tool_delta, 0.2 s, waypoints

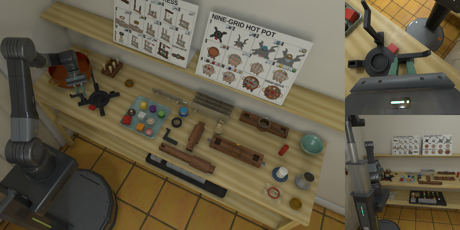R -525 1270 935, 19 81 -55, -95 0 -32, 19. Base. Camera 1336, 0 85 53, 100 0 0

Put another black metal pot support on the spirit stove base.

R500500502499499500517 B500500500
